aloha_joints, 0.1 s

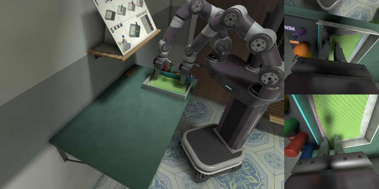R joints 15 21 30 103 -7 17 35, 430 -297 51, 13 -7 -99, 69 72 4, 20. L joints -58 37 12 99 -7 28 20, 297 -168 53, 9 -3 -100, 70 71 4, 21. Torso joints 658. Base. Camera 816 644 704, -21 -74 -64, -96 29 -1
[-1.015, 0.641, 0.213, 1.728, -0.125, 0.489, 0.346, 0.22, 0.262, 0.374, 0.516, 1.804, -0.122, 0.302, 0.619, 0.21, 0.658, 0.000, 0.000, 0.000]

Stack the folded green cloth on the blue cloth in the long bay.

[-1.016, 0.634, 0.211, 1.731, -0.124, 0.495, 0.345, 0.22, 0.263, 0.367, 0.512, 1.807, -0.119, 0.309, 0.614, 0.21, 0.658, 0.000, 0.000, 0.000]
